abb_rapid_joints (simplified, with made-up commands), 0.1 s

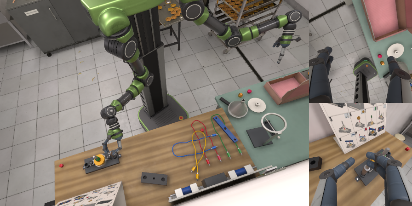R joints 70 -20 127 -131 74 -131, 315 -567 1019, 42 -71 -56, -80 -58 14, 27, tips 0 -22 145, 12 22 146, -12 21 146. L joints 59 42 69 43 -113 91, 458 702 1069, 4 3 -100, 69 -73 0, 126, tips 0 75 145, 12 -74 147, -12 -74 147. Torso joints 716. Base. Camera 747 -428 2047, -45 22 -87, 58 81 -10
T_ROB_R: MoveAbsJ [70.0,-20.4,126.7,-130.8,73.6,-131.2], v10, fine, tool0;
T_ROB_R: g_MoveTo 26.7;
T_ROB_R: Set_thumb [0.0,-22.4,145.3];
T_ROB_R: Set_index [11.5,21.6,146.4];
T_ROB_R: Set_middle [-11.5,21.3,145.8];
T_ROB_L: MoveAbsJ [58.6,42.2,68.8,43.4,-113.3,90.8], v10, fine, tool0;
T_ROB_L: g_MoveTo 126.1;
T_ROB_L: Set_thumb [0.0,75.2,145.4];
T_ROB_L: Set_index [11.5,-74.1,146.5];
T_ROB_L: Set_middle [-11.5,-74.1,146.5];
Set_torso [716.4];
Set_base [0.0,0.0,0.0];

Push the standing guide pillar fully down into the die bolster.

T_ROB_R: MoveAbsJ [69.9,-20.4,124.7,-130.4,72.5,-132.5], v80, fine, tool0;
T_ROB_R: Set_thumb [0.0,-22.0,145.2];
T_ROB_R: Set_index [11.5,20.9,146.3];
T_ROB_R: Set_middle [-11.5,21.4,146.2];
T_ROB_L: MoveAbsJ [58.5,42.1,69.2,43.3,-113.4,91.0], v20, fine, tool0;
Set_base [0.2,0.0,0.0];
